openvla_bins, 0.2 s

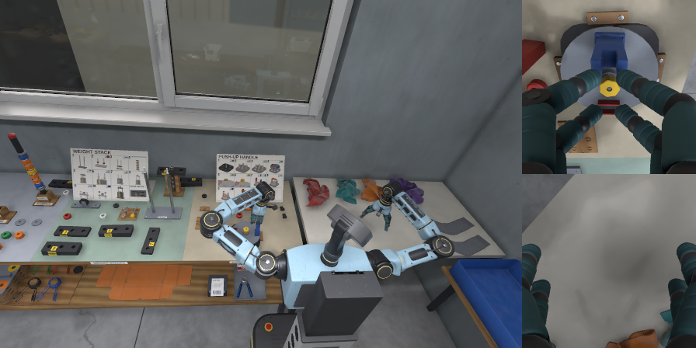R 599 243 1423, -10 77 63, -80 -44 40, 112, tips 19 -66 131, 19 66 131, -19 66 131, -19 -66 131. L -29 243 1425, -21 75 63, 2 65 -76, 12, tips 18 13 131, 19 -14 131, -19 -14 131, -19 14 131. Base. Camera 1236, 10 -77 -64

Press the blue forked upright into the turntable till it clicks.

128 128 128 128 128 128 255 128 128 128 128 128 128 128 128 128 128 128 128 128 129 129 128 128 128 11 128 128 128 128 129 128 128 129 128 128 127 128 128 128 128
